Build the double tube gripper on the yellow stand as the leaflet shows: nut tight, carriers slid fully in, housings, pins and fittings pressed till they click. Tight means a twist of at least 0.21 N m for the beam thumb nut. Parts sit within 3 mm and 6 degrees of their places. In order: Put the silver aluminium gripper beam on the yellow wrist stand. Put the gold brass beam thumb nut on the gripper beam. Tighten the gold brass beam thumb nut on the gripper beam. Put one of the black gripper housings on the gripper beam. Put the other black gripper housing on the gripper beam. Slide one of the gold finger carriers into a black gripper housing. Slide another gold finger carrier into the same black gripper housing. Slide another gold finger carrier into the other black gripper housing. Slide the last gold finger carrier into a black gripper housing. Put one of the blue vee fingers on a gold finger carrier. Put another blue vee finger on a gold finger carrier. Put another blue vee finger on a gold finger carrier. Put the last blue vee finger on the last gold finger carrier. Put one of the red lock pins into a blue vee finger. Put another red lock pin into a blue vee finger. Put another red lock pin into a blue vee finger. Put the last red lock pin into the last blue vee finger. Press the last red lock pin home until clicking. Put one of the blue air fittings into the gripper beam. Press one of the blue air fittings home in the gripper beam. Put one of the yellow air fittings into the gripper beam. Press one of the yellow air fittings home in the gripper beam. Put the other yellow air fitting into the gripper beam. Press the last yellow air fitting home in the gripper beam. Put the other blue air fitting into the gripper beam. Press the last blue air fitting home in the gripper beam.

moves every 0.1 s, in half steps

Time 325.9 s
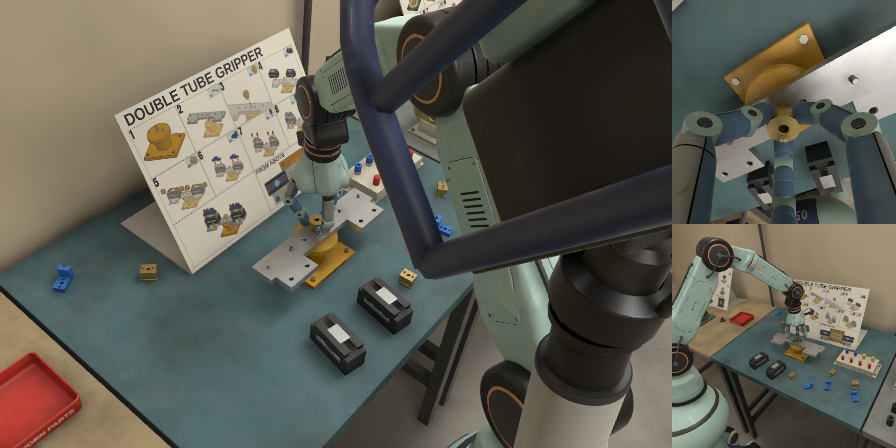C543 R509695461500600500597500475020t500482646i515508646m484509647e540579399

R502498499500610500500
R500496500500602500500
R500496500502564499500
hold
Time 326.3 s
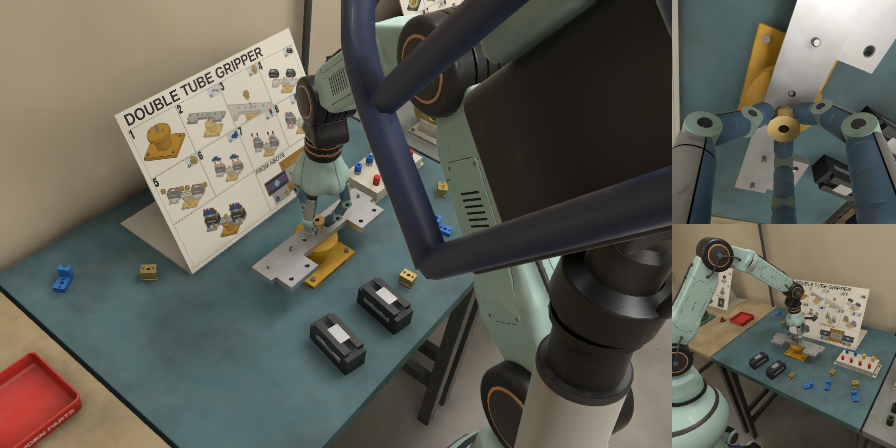C543 R509695461500600500566500425020t500482646i515509646m484509647e540579399

R499496498500504500500t500517491i477493487m523485484
Rt500513493i481495491m519488488
R500498500t500510495i486496493m515490491
Rt500504499i495498498m505496498
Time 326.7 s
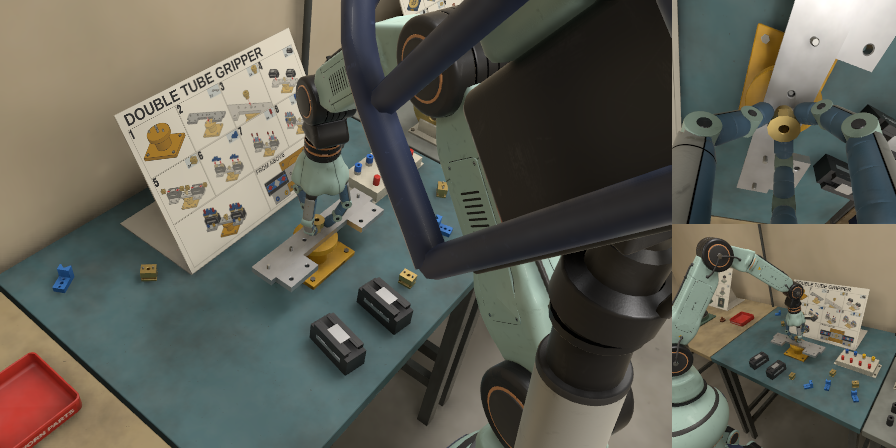C543 R509695461500600500566500425021t500481646i515509646m483509647e540579400

R499500498500492500500t500499500i501500500m499500500
R500500500500454500500t500497500i502501500m498501500
R500500500500414500500t500496500i503502500m496502500
R500500500500394500500
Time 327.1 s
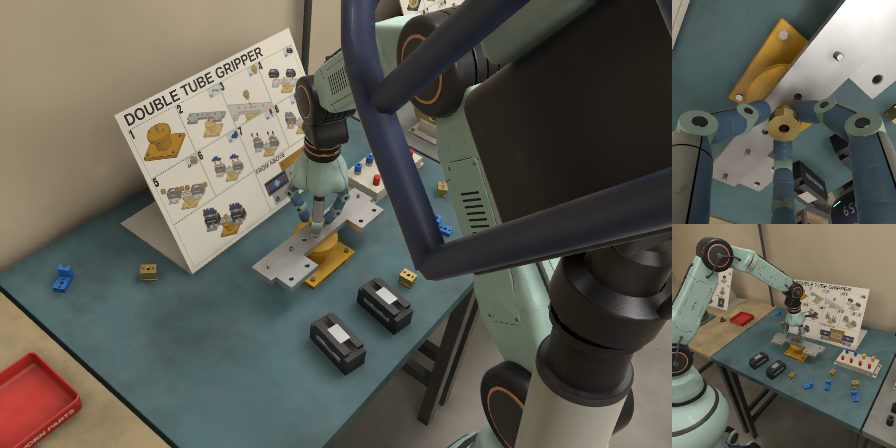C543 R509695461500600500591500459028t500478646i518511646m480511647e540579399

R500500500500392500500
R500502500498392501500i502501500m498501500
R500502500498392501500t500499500i502501500m499501500
R500500500498392501500
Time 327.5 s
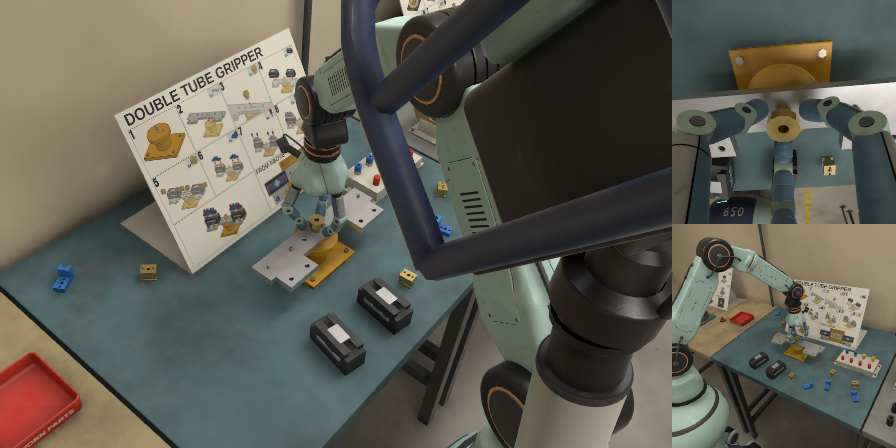C543 R509696461500600500592500539032t500476647i520512646m478512647e540579400

R500498500500390500500t500499500
R500500500500390500500
R500500500498392501500
R500500500498392501500
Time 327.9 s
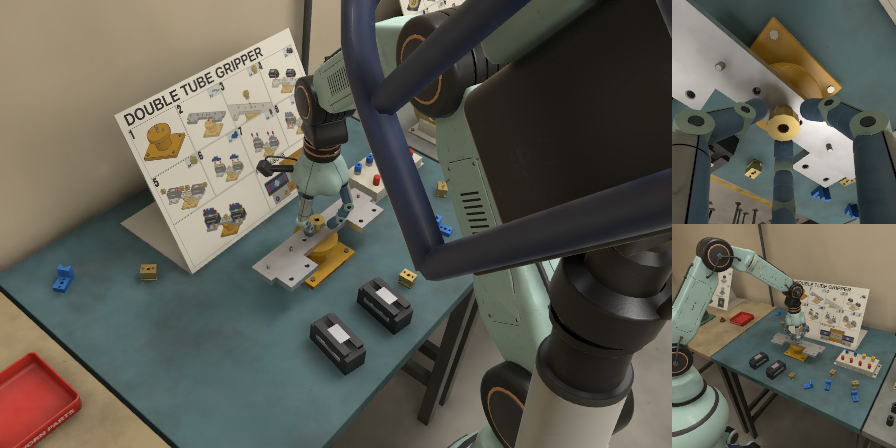C543 R509695461501600500535500594033t500475647i521512646m478512647e540579400

R500500500498390501500
R500500500498392501500
R500500500498392501500
R500500500500390500500
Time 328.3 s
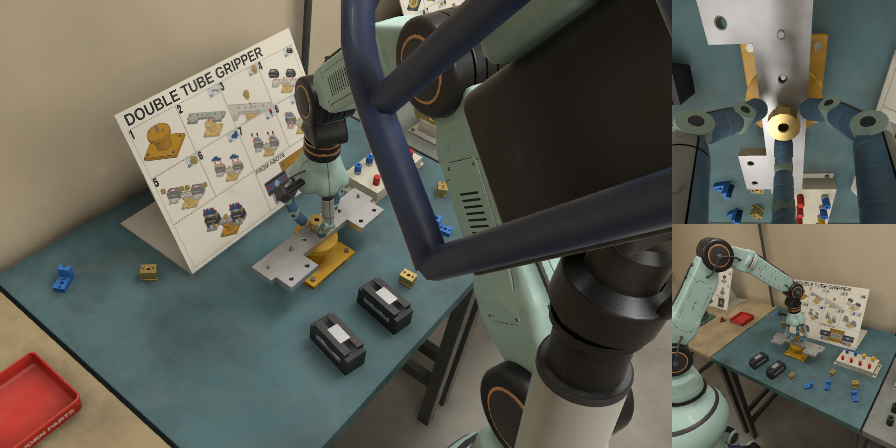C543 R509695461501600500456500590033t500475647i521512646m478512647e540579400

R500500500501390502500
R500500500498392501500
R500500500498392501500
R500500500500390500500
